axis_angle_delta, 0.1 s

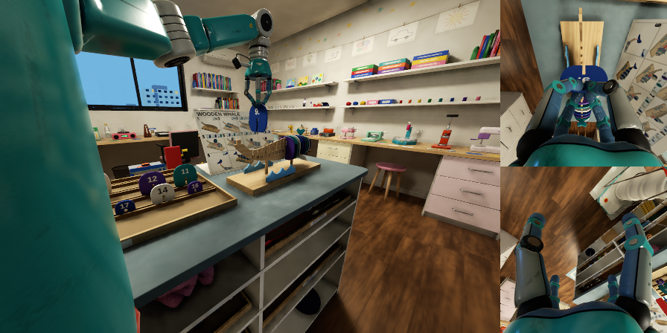R 372 -196 1179, 0 0 -100, 0 100 0, 126, tips 0 -73 123, 72 0 123, 0 72 123, -72 0 123. L 528 527 1125, 1 0 -100, -75 66 -1, 6, tips 0 10 122, 10 0 122, 0 -10 122, -9 0 122. Base. Head 52 17. Camera 135 73 1090, 59 75 -30, 78 -62 0

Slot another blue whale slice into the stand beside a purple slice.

right position: 0.0 0.0 0.0; rotation: -0.04 -1.00 0.02 0.1
left gripper: 0.0; thumb: 0.0 -1.6 -1.0; index: -2.2 0.0 -1.6; middle: 0.0 2.3 -1.6; ring: 2.2 0.0 -1.5
base: 5.1 0.0 0.0
